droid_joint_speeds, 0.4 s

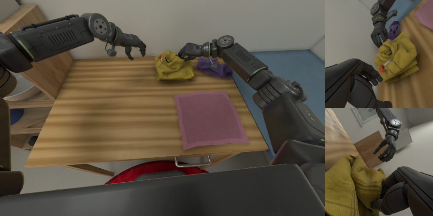R joints 65 36 -61 55 136 -59 -99, 661 -154 858, 37 49 -79, 1 85 53, 0, tips 10 30 105, 19 41 105, 2 43 107, -11 38 103, -23 40 92. L joints 97 32 -100 78 109 -39 -33, 638 55 912, 24 -6 -97, -35 92 -15, 40, tips 12 -13 104, 18 -65 106, 4 -66 105, -10 -66 102, -23 -68 92. Torso joints 604. Base. Head -6 57. Camera 124 -7 1265, 53 -5 -84, -10 -100 0

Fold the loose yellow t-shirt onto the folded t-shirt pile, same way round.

[0.06, 0.02, -0.13, -0.01, 0.10, 0.03, -0.04, 1.00, 0.000, 0.000, 0.000, 0.000, 0.000, 0.000, 0.000, 0.000, 0.000, 0.000, 0.000, 0.000, 0.000, 0.000, 0.000, 0.00, 0.00, 0.00, 0.00, 0.00, 0.00, 0.00, 0.50, 0.000, 0.000, 0.000, 0.000, 0.000, 0.000, 0.000, 0.000, 0.000, 0.000, 0.000, 0.000, 0.000, 0.000, 0.000, 0.001, 0.000, 0.000, 0.000, 0.00, 0.00]
